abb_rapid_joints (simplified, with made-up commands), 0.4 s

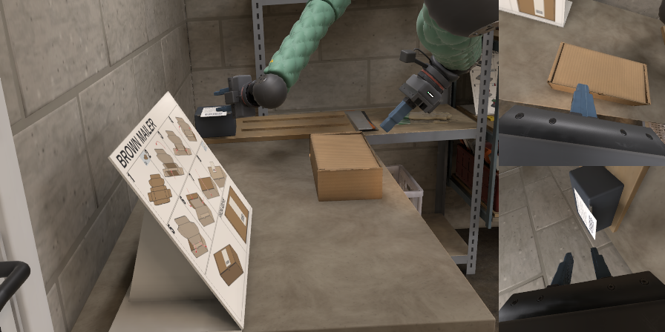R joints 88 34 -118 90 15 -94 -140, 952 -328 144, 67 -70 -23, -6 25 -96, 34. L joints 87 30 -116 138 25 -93 116, 564 24 141, 71 -1 -71, -2 -100 0, 0. Torso joints 756. Base. Camera 837 1195 463, 3 -95 -32, -100 -1 -6
T_ROB_R: MoveAbsJ [87.6,34.5,-118.4,90.0,15.3,-94.5,-140.3], v10, fine, tool0;
T_ROB_R: g_MoveTo 34.0;
T_ROB_L: MoveAbsJ [86.6,29.7,-115.7,138.1,25.2,-93.5,115.8], v10, fine, tool0;
T_ROB_L: g_MoveTo 0.0;
Set_torso [756.4];
Set_base [0.0,0.0,0.0];

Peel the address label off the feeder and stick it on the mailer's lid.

T_ROB_R: MoveAbsJ [87.5,33.7,-119.1,88.9,19.1,-100.9,-144.2], v80, fine, tool0;
T_ROB_L: MoveAbsJ [86.6,29.7,-115.7,138.1,25.3,-93.5,115.8], v10, fine, tool0;
T_ROB_L: g_MoveTo 0.3;
